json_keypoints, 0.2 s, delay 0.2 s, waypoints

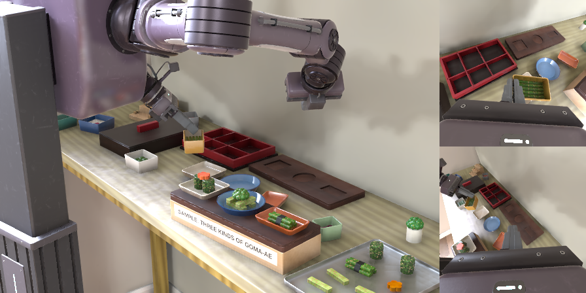R 376 -348 265, 53 55 -64, 72 -70 0, 0. L 414 32 117, 46 -53 -71, -71 -70 6, 2. Base. Camera -832 -1171 733, 70 62 -36, 66 -75 -3
{"right": {"points": [311.6, -413.3, 342.0, 368.5, -340.6, 264.7, 382.8, -354.5, 264.8]}, "left": {"points": [357.8, 95.8, 201.5, 405.8, 24.2, 117.3, 421.3, 39.4, 115.9]}, "base": [0.0, 0.0, 0.000]}

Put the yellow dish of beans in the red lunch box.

{"right": {"points": [311.1, -412.6, 341.5, 368.8, -339.8, 264.8, 383.2, -354.0, 264.9]}, "left": {"points": [389.8, 75.7, 198.0, 457.4, 21.9, 114.1, 466.9, 39.5, 112.9]}, "base": [0.2, 0.6, 0.000]}
